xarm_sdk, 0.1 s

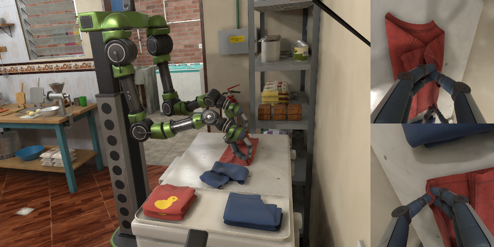R 629 -200 36, 43 -6 -90, -88 20 -44, 0, tips 0 -8 146, 12 5 147, -12 6 148. L 587 18 80, 43 -6 -90, 90 -5 44, 0, tips 0 3 144, 12 -3 147, -12 -3 147. Base. Camera 788 -1410 598, -32 90 -30, 95 31 -9
right.set_servo_cartesian([628.5, -200.0, 36.1, -154.1, 2.2, -101.9])
right.set_gripper_position(0)
right.move_thumb(0.0, -7.7, 145.7)
right.move_index(11.5, 4.6, 147.0)
right.move_middle(-11.5, 5.5, 147.6)
left.set_servo_cartesian([587.1, 17.6, 80.5, 154.2, 1.7, 86.0])
left.set_gripper_position(0)
left.move_thumb(0.0, 2.8, 144.2)
left.move_index(11.5, -2.5, 146.8)
left.move_middle(-11.5, -3.4, 146.7)
base.move(0.0, 0.0, 0.0)

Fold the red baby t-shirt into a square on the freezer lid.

right.set_servo_cartesian([623.7, -199.8, 33.7, -149.6, 2.6, -101.7])
right.move_thumb(0.0, 20.2, 128.5)
right.move_index(11.5, -17.6, 134.5)
right.move_middle(-11.5, -18.3, 134.5)
left.set_servo_cartesian([571.4, 17.7, 68.1, 150.3, 1.8, 85.9])
left.move_thumb(0.0, -21.8, 128.5)
left.move_index(11.5, 19.0, 134.6)
left.move_middle(-11.5, 18.0, 134.4)
base.move(0.1, 0.0, 0.0)
